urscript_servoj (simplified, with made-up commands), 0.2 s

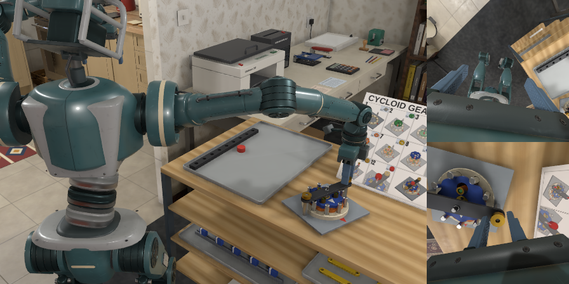R joints 51 122 -89 72 -59 67 -114, 77 -746 90, -1 0 -100, 85 -53 0, 35. L joints 137 19 -96 93 -45 97 -106, 351 28 372, 0 0 -100, 0 -100 0, 110. Torso joints 357. Base. Camera -986 -373 780, 88 2 -47, 2 -100 -1
right: servoj([0.8930, 2.1249, -1.5486, 1.2513, -1.0378, 1.1762, -1.9855])
right: rq_move(175)
left: servoj([2.3870, 0.3237, -1.6835, 1.6155, -0.7921, 1.6929, -1.8451])
left: rq_move(0)
set_torso([0.357])
set_base([0.000, 0.000, 0.0000])

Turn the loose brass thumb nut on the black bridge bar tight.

right: servoj([0.8984, 2.1211, -1.5493, 1.2415, -1.0380, 1.1895, -2.0342])
right: rq_move(255)
set_base([0.000, 0.000, -0.0003])
